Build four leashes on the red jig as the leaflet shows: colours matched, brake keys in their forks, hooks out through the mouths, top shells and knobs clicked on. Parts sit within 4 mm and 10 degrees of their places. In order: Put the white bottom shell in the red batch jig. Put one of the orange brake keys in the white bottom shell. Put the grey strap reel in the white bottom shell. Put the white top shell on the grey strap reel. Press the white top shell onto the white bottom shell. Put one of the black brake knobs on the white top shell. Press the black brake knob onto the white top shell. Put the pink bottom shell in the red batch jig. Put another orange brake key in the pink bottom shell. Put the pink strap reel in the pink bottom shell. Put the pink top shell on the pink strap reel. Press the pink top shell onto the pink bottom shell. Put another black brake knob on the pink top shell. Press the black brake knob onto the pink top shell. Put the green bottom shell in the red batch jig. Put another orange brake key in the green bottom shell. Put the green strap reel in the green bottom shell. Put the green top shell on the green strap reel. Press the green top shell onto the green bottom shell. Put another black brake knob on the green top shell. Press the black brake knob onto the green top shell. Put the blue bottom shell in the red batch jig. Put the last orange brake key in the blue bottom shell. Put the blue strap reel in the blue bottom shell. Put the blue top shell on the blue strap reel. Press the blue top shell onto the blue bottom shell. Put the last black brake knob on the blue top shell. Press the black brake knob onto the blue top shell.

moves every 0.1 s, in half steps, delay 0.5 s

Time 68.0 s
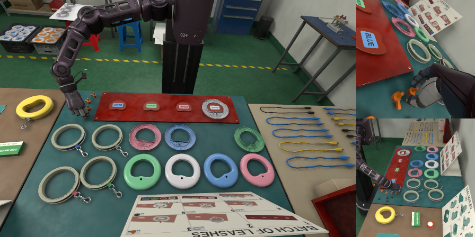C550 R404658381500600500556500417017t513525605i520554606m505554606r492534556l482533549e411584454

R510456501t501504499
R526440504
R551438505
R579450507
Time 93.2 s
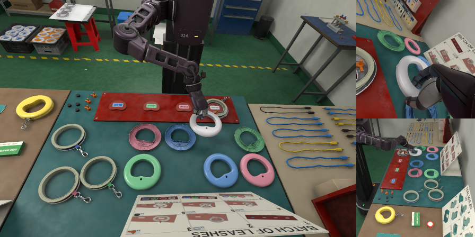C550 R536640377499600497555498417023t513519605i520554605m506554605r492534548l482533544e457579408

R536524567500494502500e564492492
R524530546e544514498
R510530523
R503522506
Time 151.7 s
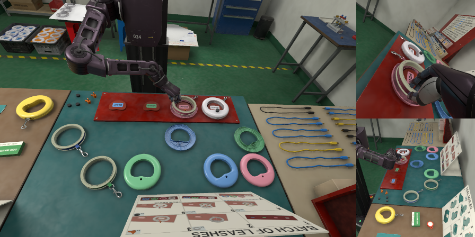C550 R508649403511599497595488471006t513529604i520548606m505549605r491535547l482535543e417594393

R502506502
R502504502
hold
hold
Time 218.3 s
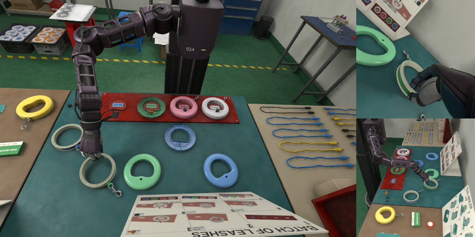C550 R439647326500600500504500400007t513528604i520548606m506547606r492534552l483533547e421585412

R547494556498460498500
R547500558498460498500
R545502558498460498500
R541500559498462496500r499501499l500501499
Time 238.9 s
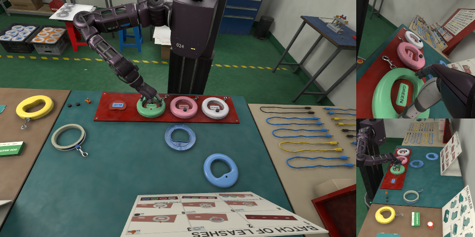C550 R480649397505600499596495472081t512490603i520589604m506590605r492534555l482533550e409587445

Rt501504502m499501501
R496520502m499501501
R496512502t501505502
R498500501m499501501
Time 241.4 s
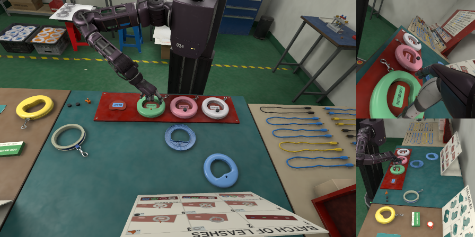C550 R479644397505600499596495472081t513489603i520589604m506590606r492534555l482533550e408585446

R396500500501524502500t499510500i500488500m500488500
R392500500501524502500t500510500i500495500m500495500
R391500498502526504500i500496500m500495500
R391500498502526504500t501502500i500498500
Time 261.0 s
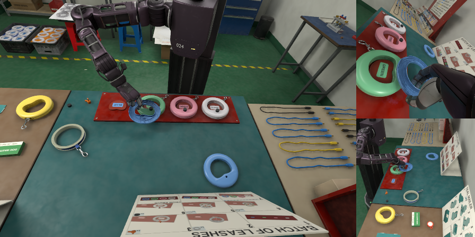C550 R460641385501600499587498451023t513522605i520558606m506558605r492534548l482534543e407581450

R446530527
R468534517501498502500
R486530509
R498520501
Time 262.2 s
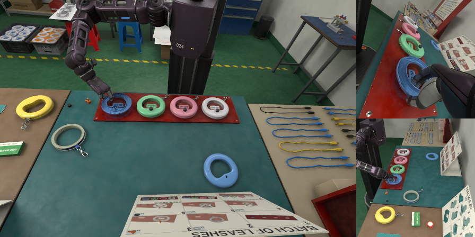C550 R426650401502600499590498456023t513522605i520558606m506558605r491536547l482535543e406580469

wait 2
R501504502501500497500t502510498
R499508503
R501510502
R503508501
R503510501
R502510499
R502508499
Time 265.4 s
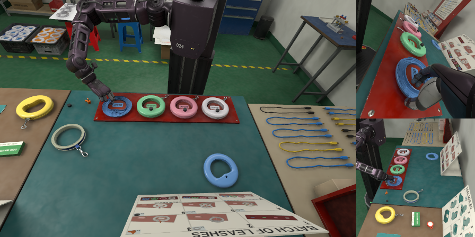C550 R426654401503600499590497456034t513516605i520563606m506563606r491534553l481533548e406581468

R474480501501534502500
R471492500501538502500
R471498500500538500500
R471500500500538500500
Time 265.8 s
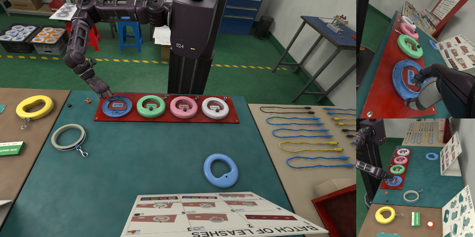C550 R425648401503600499588497452034t513516605i520563606m506563606r491534555l482533549e406579470

R473500499501538502500
R473498499501538502500
R473498499501536502500
R471500500501536502500
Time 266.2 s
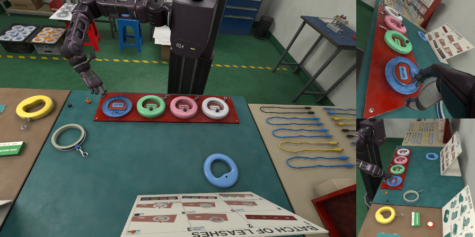C550 R419643401502600499574498433034t513516605i520563606m506563606r491534555l482533550e407576476

R471500500501538502500
R473502499500536500500
R476506500500534500500
R478514501501528502500
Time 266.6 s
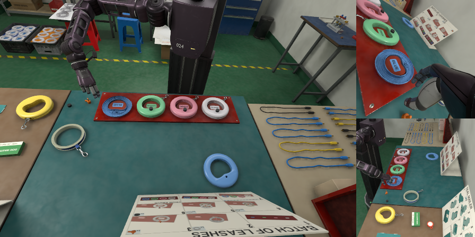C550 R413643401501600499552498415034t513516605i520563606m506563606r491534555l482533550e407575480

R484520499501522502500
R490524498501514502500
R497524499500508500500
R501516502
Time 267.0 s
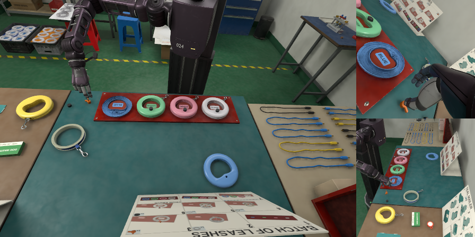C550 R406643401501600499527499404034t513516605i520563606m506563606r491534555l482533550e408574483

R503506501
hold
hold
R502504499501500502500
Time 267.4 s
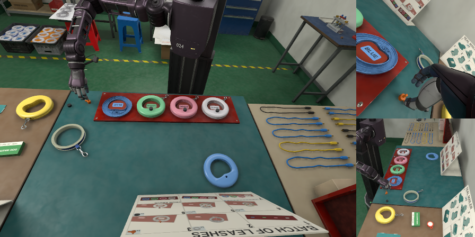C550 R402647401500600500511500401034t513516605i520563606m506563606r491534555l482533550e408574482

R500510500
R500516500
R502522499
R504524498
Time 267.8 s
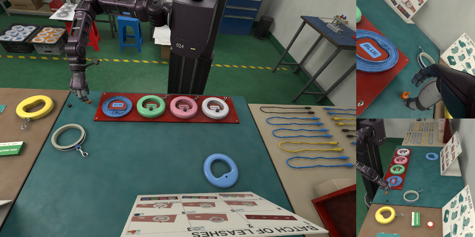C550 R402650401501600500509499400034t513516605i520563606m506563606r491534555l482533550e408574482

R502524499
R502518499
R502512499
R503506501
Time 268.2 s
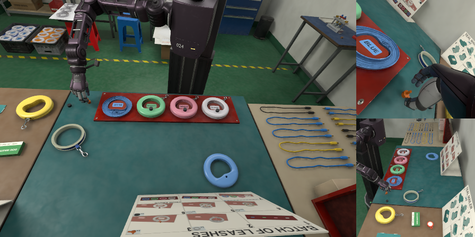C550 R402652401500600500509500400034t513516605i520563606m506563606r491534555l482533550e407575481

hold
hold
hold
Rt500513500i500487500m500487500
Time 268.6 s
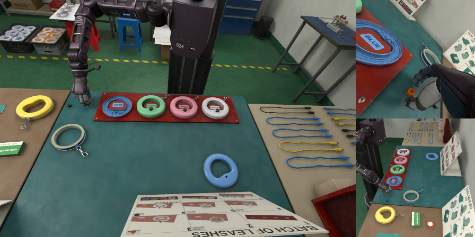C550 R402657401500600500509500400034t513516605i520563606m506563606r491534555l482533550e407577479

hold
Rt500506499i500494499m500495499
Rt500509497i499495498m499496498r500500499l500500499
Rt500509498i499496499m499497499r500500497l500500498
Rt500509498
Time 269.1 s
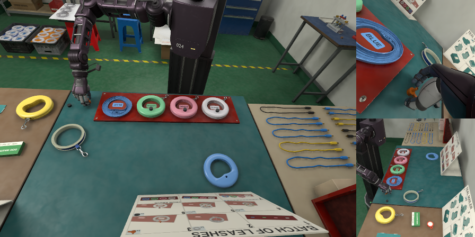C550 R402658401500600500509500400034t513516605i520563606m506562606r491534555l482533550e407577479

Rt501506499l501500498
Ri500495499m500497499r500500498l501500498
R504492498r500500498
R504476498l500500498
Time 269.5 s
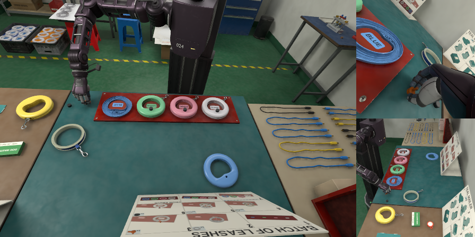C550 R402658401500600500509500400010t513529604i520552605m505552605r491534554l482533549e407577479

R509458496501498502500
R521444493502496499500
R543440482500492500500r500501499l500501499
R571452472500486500500
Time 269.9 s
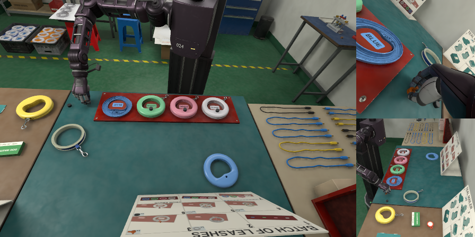C550 R402657401500600500509500400009t513529605i520551606m505551605r491534551l482533547e407577479

R591468462500482500500
R598486459502480499500
R595498458500482500500
R592506461500482500500
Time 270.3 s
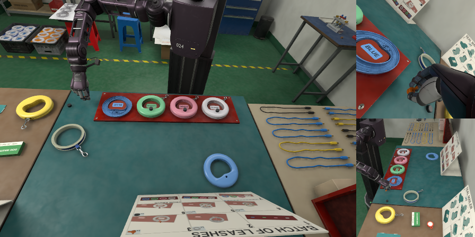C550 R404648400500600500511500401009t513529605i521551606m505550605r492534551l482533545e408575481

R580514467499484498500
R562524476499488498500
R537530485500492500500
R517528494
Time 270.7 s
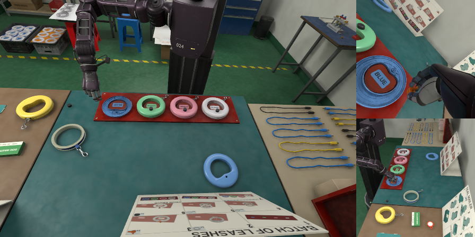C550 R425642391499600501525501403009t513529605i521551606m505550605r492535550l482534545e406577475

R506520499
R503510501
hold
hold
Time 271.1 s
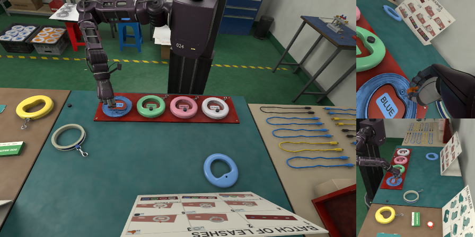C550 R438646386500600500534500406009t513529605i521551606m505550605r492535550l482534545e406582468

hold
R499504503494504496500
R498508505489508492500
R498512505492506493500
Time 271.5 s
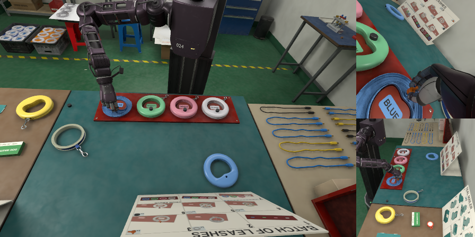C550 R439650386500600500535501406009t513529605i521551606m505550605r492535550l482534545e406584465

R501512502
R502510499
hold
R502502499
Rt502506498i498496498m500498499
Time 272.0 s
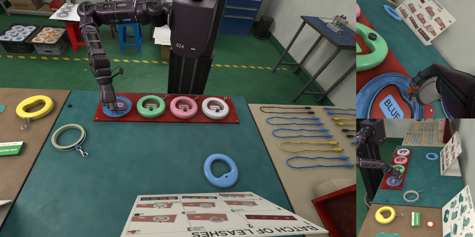C550 R438651386503600496531495405009t513529605i521551606m505550605r492535550l482534545e406584467

hold
hold
Rt501505499i499497499m500499500
Rt500502500i500499500
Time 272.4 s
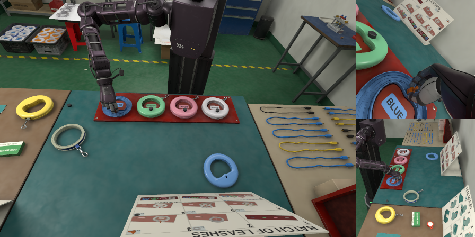C550 R438653386504600495531494405009t513529605i521551606m505550605r492535550l482534545e406584467

Rt500499500i501501500m500501500
Rt500497500i501503500m500503500
Rt500495500i500505500m500506500
Rt500490500i500508500m500510500r500500502l500500501
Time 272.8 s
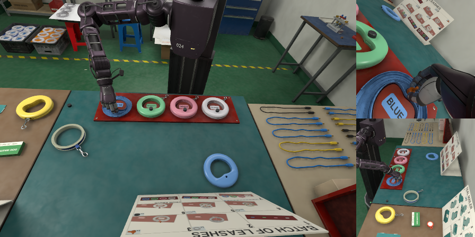C550 R438653386504600495531494405009t513529604i519551605m505550605r492535550l482534545e406585467

Rt500493500i500506500m500507500r500498503l500500502
Rl500499504
Rr500499503
hold
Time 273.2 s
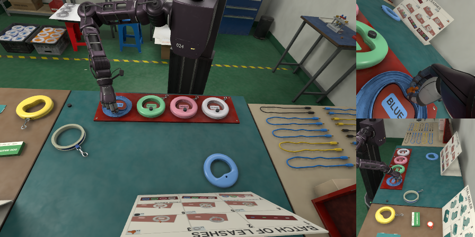C550 R438653386504600495531494405012t513527605i520553605m505551605r492535550l482534545e406585467

Rl501499502
R502498499r500500501
R502496499
R503482501r500501501
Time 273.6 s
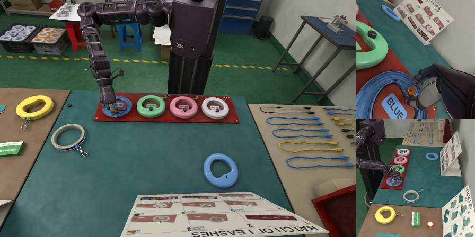C550 R438653386504600495531494405028t513519605i520560605m505560605r492533553l482534548e406585467

R499466498500502500500
R482456486501510502500
R463458473503520501500
R441472459503528501500
R425486449503534501500e499498470
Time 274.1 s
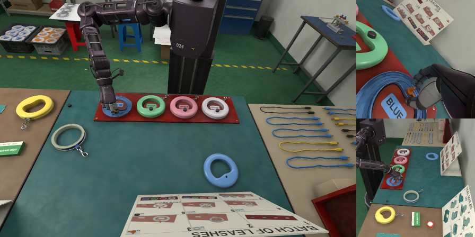C550 R438651386504600495531494405028t513519605i520560605m505560605r492533555l482533550e406584468

R419496445504538503500
R418500443504540503500
R424504445504538503500
R427510448504536503500
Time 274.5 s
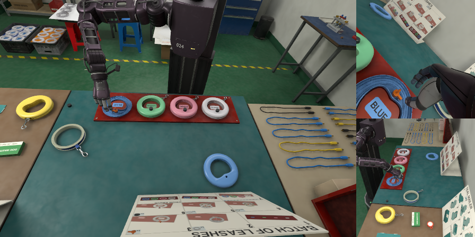C550 R430644381503600496518496402028t513519605i520560605m505560605r492534555l482533550e406582467

R439522458502530504500
R452532467502524504500
R472534482501514502500
R489530492
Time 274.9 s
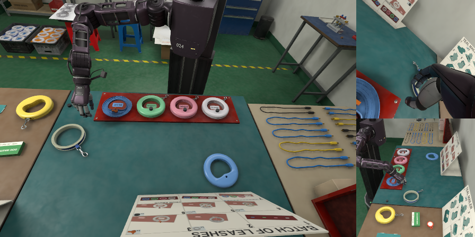C550 R413643369502600499491499400028t513519605i520560605m505560605r492534555l482533550e406584458

R499516498
hold
hold
R503500501
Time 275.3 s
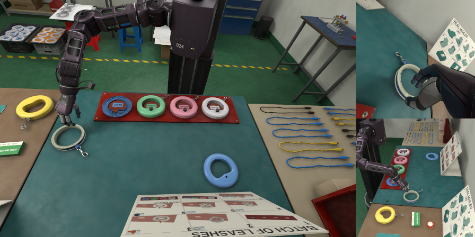C550 R403648362501600500474500403028t513519605i520560605m505560605r492534555l482533550e408587451

hold
hold
R501500502
hold
hold
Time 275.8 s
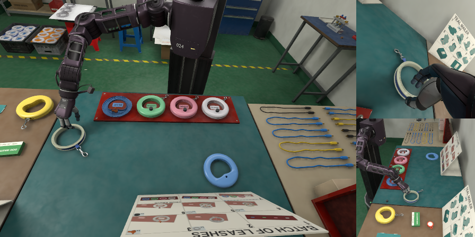C550 R402652362500600500473500404028t513519605i520560605m505560605r492534555l482533550e408589449

hold
R505504502501502502500
R507508506
R504514505
R501518502
R503516501
R504510500
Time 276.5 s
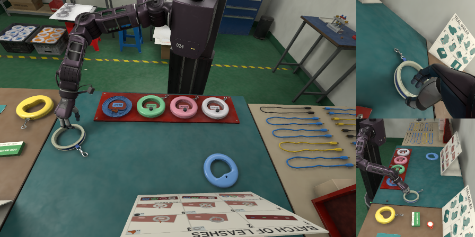C550 R402652362500600500473500404028t513519605i520560605m505560605r492534555l482533550e408589449

R503506501
hold
hold
hold
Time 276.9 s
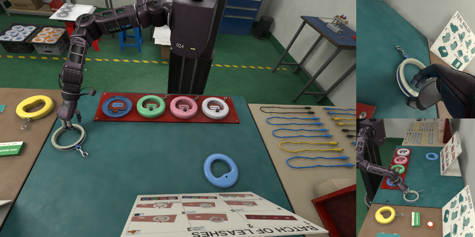C550 R402655363500600500472500404028t513519605i520560605m505560605r492534555l482533550e409590449

hold
hold
R503496501
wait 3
Rt500506500i500495500m500495500
hold
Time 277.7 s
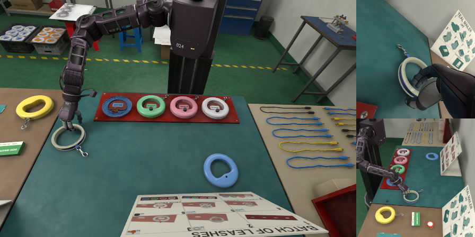C550 R402657363500600500472500404028t513519605i520560605m505560605r492534555l482533550e409591449

Ri500495500
Rt500505500i500494500m500495500
Rt500505500i500495500m500495500
Ri500494500m500495500
Rt499505500i500494500m500495500
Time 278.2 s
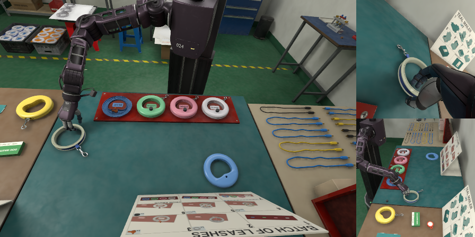C550 R402656363500600500472500404024t513521605i520558605m505558605r492534555l482533550e409591449

Rt499505500i500494500m500495500
Rt499500500i499499500m500497500
Rt501506498i499497499m500498499
Rt501511496i498495498m500497498r500500498l500500498
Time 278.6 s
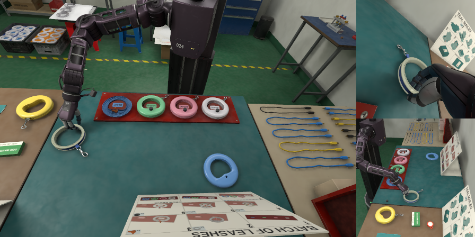C550 R402656363500600500472500404011t513528605i520551606m505552605r492534555l482533550e409591449

Rt502514495m500496497
R502490499t501513496i499493498m500495498r500500497l501500498
R502474499l501500498
R503452501r500500498
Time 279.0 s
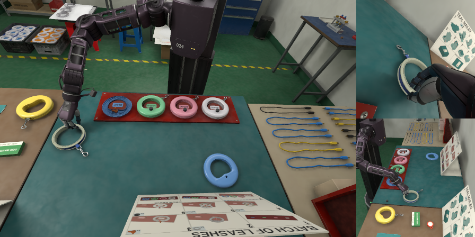C550 R402656363500600500472500404009t512528606i520549606m505549606r492534555l482533550e409591449

R503430501i498492497m500494497r500500498l500500498
R504414505500496500500
R510406511498488501500r500500498l500500498
R514418520498478501500
R520450528497470499500m499493497r500500498l500501498
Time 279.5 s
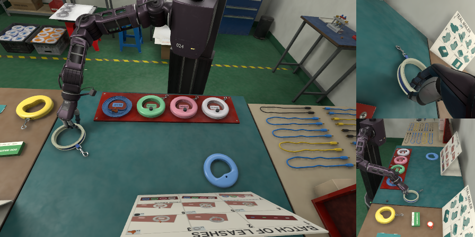C550 R402654363500600500472500404006t513530605i520549606m505549606r492534553l483533548e409590449

R523476531497464499500
R524490533497462499500
R524498533497462499500t502511496r500501499l500501499
R525500535497462499500
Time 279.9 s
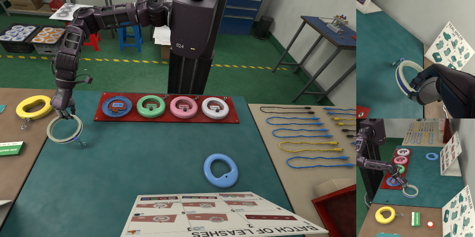C550 R403635364499600499478499402006t513530605i520549606m506549606r492534550l482533545e406582455

R523498536497462499500
R522498534497462499500
R522500534497462499500i499493497r499501499l500501499
R524500533497462499500
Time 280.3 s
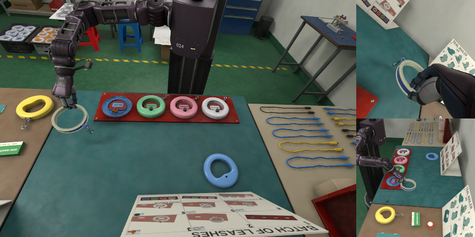C550 R407630370500600498501498400006t512530605i520548606m505549606r492534549l482534544e406580460

R524498533497464499500
R524498533496464497500
R523500536498462496500
R522500534499462498500
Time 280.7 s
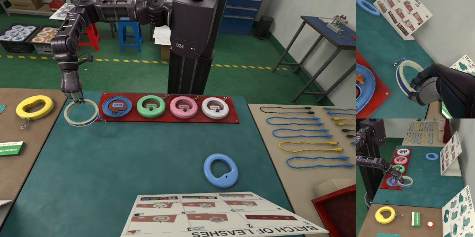C550 R412630378501600496532496405006t513530604i520548606m505549606r492535548l482534543e406579467

R523498531497462499500
R524498533498462496500
R524500533498462496500
R522500534499462498500
